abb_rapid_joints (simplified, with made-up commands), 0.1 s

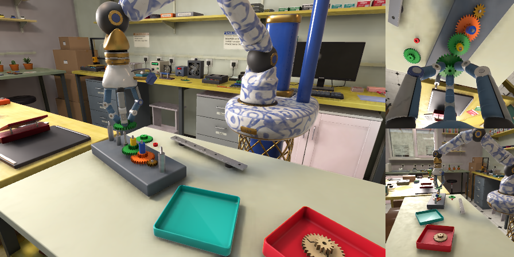R joints 15 42 -10 78 7 62 -17, 569 -197 127, -1 1 -100, 99 -16 -1, 20, tips 0 -18 146, 16 9 146, -16 9 146. Torso joints 566. Camera 945 296 327, -77 -53 -36, -57 82 1
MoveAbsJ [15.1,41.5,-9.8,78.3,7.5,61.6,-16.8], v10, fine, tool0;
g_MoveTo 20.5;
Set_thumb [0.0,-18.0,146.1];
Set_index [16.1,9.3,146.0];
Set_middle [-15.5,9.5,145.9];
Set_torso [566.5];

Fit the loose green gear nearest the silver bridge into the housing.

MoveAbsJ [15.2,42.3,-9.6,78.0,7.6,60.6,-16.9], v80, fine, tool0;
g_MoveTo 5.6;
Set_thumb [0.0,-7.3,141.3];
Set_index [2.9,2.4,139.4];
Set_middle [-3.3,2.3,139.3];
